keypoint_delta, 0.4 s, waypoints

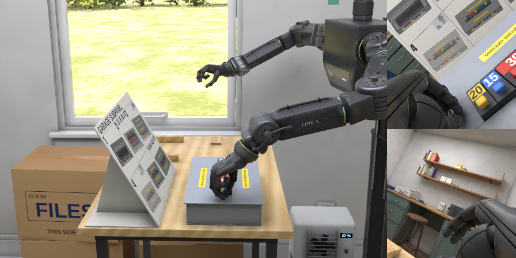R 37 429 2197, -54 67 -51, -74 -67 -11, 24, tips 12 21 104, 20 57 105, 5 57 105, -8 34 55, -18 33 50. L 71 538 1280, 0 100 0, 100 0 -6, 0, tips 13 -36 104, 20 -47 105, 5 -45 105, -8 -34 52, -18 -34 47. Base. Camera 619, 0 27 96, 100 1 0

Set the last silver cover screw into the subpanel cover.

R500500500t500500500i500500500m500501500r500500499l500500500 L499505500500500500500500500t501497500i500501500m500500500r500500500l500500500 B500500500
